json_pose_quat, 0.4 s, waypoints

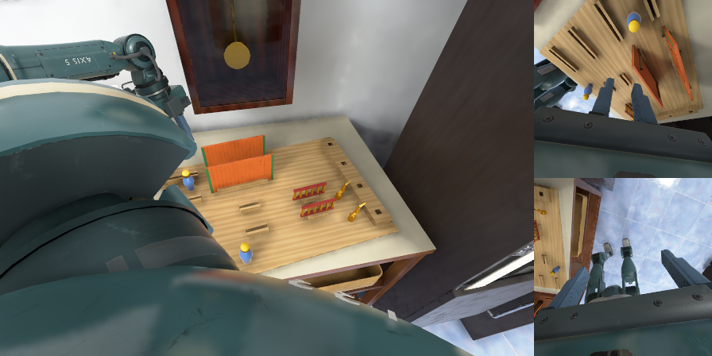R 382 -166 454, 0 0 -100, 0 -100 0, 110. L 242 553 218, 10 -28 -95, 95 33 0, 28. Base. Head 49 49. Camera 81 59 627, 44 50 -75, 75 -66 0
{"right": {"position": [0.382, -0.166, 0.454], "rotation": [0.000, -1.000, 0.000, 0.000], "gripper": 0.110}, "left": {"position": [0.242, 0.553, 0.218], "rotation": [0.124, 0.574, 0.805, -0.086], "gripper": 0.028}, "base": [0.000, 0.000, 0.000], "head": [0.851, 0.848]}

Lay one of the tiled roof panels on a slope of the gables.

{"right": {"position": [0.382, -0.166, 0.455]}, "left": {"position": [0.244, 0.553, 0.170], "rotation": [0.199, 0.362, 0.907, -0.077]}}
